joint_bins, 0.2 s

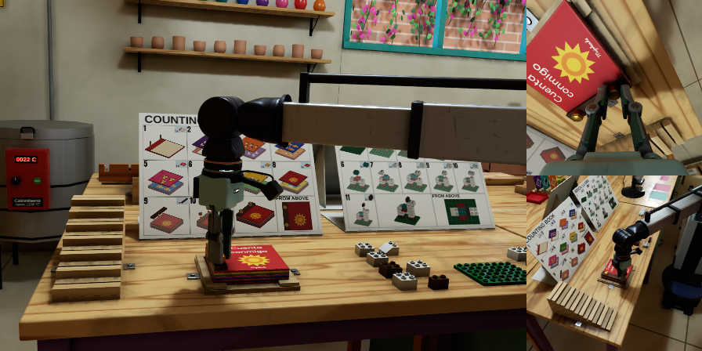R joints 31 89 170 170 0 -89 5, 740 -407 920, 0 0 -100, 57 82 0, 19. Torso joints 666. Camera 870 413 1202, -23 -96 -17, -97 23 5

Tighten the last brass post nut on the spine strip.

128 128 128 128 128 128 189 23 128
